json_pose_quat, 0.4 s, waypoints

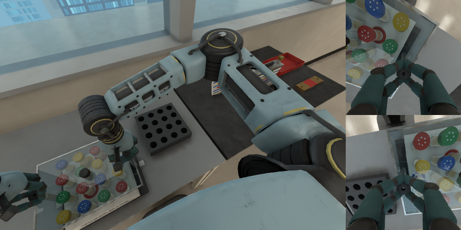R 344 31 155, 0 0 -100, 14 99 0, 0, tips 19 -5 130, 19 7 130, -19 11 130, -19 -10 131. L 342 300 154, 0 0 -100, -47 88 0, 0, tips 20 4 130, 19 -4 131, -19 -4 131, -19 6 131. Base. Camera 119 -31 612, 53 -27 -81, -45 -89 0
{"right": {"position": [0.344, 0.031, 0.155], "rotation": [0.001, -0.070, -0.998, 0.002], "gripper": 0.000, "thumb": [0.019, -0.005, 0.130], "index": [0.019, 0.007, 0.130], "middle": [-0.019, 0.011, 0.130], "ring": [-0.019, -0.010, 0.131]}, "left": {"position": [0.342, 0.300, 0.154], "rotation": [0.000, 0.241, -0.970, 0.000], "gripper": 0.000, "thumb": [0.020, 0.004, 0.130], "index": [0.019, -0.004, 0.131], "middle": [-0.019, -0.004, 0.131], "ring": [-0.019, 0.006, 0.131]}, "base": [0.000, 0.000, 0.000]}

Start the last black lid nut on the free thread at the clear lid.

{"right": {"position": [0.344, 0.030, 0.152], "thumb": [0.018, 0.004, 0.125], "index": [0.019, -0.009, 0.122], "middle": [-0.019, -0.005, 0.123], "ring": [-0.019, 0.007, 0.122]}, "left": {"position": [0.342, 0.299, 0.152], "rotation": [0.000, 0.241, -0.970, 0.001], "thumb": [0.018, -0.008, 0.124], "index": [0.019, 0.015, 0.120], "middle": [-0.019, 0.015, 0.120], "ring": [-0.019, -0.013, 0.120]}}
